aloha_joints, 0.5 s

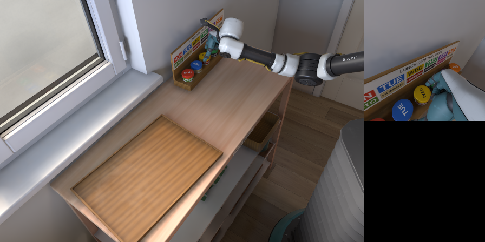R joints 32 39 79 -1 -82 91, 540 -609 107, 45 -4 -89, -7 -100 1, 54, tips 15 1 124, 12 96 126, 6 43 74, -10 40 66, -22 39 60. Torso joints 336. Base. Camera 554 459 848, 8 -67 -74, -100 -3 -8
[0.550, 0.673, 1.372, -0.014, -1.432, 1.593, 0.56, 0.015, 0.001, 0.124, 0.012, 0.096, 0.126, 0.006, 0.043, 0.074, -0.010, 0.040, 0.066, -0.022, 0.039, 0.060, 0.336, 0.000, 0.000, 0.000]

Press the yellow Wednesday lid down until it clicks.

[0.414, 0.804, 1.686, 0.125, -1.643, 1.690, 0.56, 0.015, 0.001, 0.124, 0.016, 0.094, 0.126, 0.006, 0.043, 0.074, -0.010, 0.041, 0.066, -0.021, 0.039, 0.059, 0.336, 0.000, 0.000, 0.000]
